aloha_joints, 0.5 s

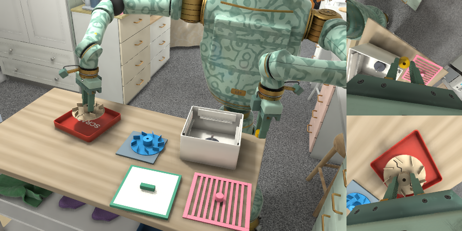R joints 104 78 -114 94 -118 78 28, 449 -492 84, 12 -8 -99, -53 -85 0, 33. L joints 92 28 -83 98 -135 117 139, 477 126 157, 1 0 -100, 95 32 1, 28. Torso joints 312. Base. Camera 1261 97 693, -79 -25 -56, -32 95 3
[1.598, 0.492, -1.452, 1.718, -2.354, 2.049, 2.426, 0.26, 1.814, 1.361, -1.997, 1.638, -2.053, 1.363, 0.481, 0.30, 0.312, 0.000, 0.000, 0.000]

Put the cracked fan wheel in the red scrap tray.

[1.599, 0.492, -1.452, 1.718, -2.354, 2.049, 2.426, 0.20, 1.806, 1.361, -1.994, 1.625, -2.048, 1.351, 0.486, 0.25, 0.312, 0.000, 0.000, 0.000]
